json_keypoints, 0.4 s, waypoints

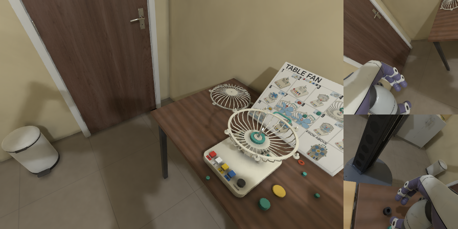R 186 -391 56, 1 1 -100, -20 98 1, 31, tips 15 24 124, 24 70 126, 7 70 125, -10 40 66, -21 39 60. L 281 449 426, 0 -1 -100, -100 0 0, 26, tips 15 -26 124, 24 -67 126, 6 -67 125, -10 -40 66, -22 -39 59. Base. Head 10 44. Camera 132 13 637, 71 13 -69, 17 -98 0
{"right": {"points": [184.6, -392.4, 175.8, 190.6, -416.3, 55.6, 180.5, -366.6, 55.9], "thumb": [15.1, 23.8, 124.3], "index": [23.7, 69.6, 125.5], "middle": [6.6, 69.6, 125.3], "ring": [-9.6, 40.3, 66.5], "little": [-21.4, 39.0, 59.7]}, "left": {"points": [280.8, 449.8, 545.7, 257.7, 449.3, 425.7, 304.2, 449.0, 425.8], "thumb": [15.3, -25.9, 124.3], "index": [24.1, -67.3, 125.9], "middle": [6.4, -67.5, 125.5], "ring": [-10.0, -40.2, 65.9], "little": [-21.6, -39.3, 59.1]}, "base": [0.0, 0.0, 0.000], "head": [0.175, 0.764]}

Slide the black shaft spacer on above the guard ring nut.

{"right": {"points": [182.8, -391.2, 169.1, 188.3, -416.2, 49.1, 177.8, -366.1, 49.1], "thumb": [14.9, 23.4, 124.5], "index": [23.7, 69.3, 125.7], "middle": [6.6, 69.7, 124.6], "ring": [-9.6, 40.3, 66.6], "little": [-21.3, 38.9, 59.9]}, "left": {"points": [279.7, 450.6, 545.6, 256.5, 450.0, 425.5, 303.5, 449.8, 425.7], "thumb": [15.3, -26.0, 124.3], "middle": [6.3, -67.9, 125.4], "ring": [-10.0, -40.2, 65.8], "little": [-21.4, -39.3, 59.2]}}
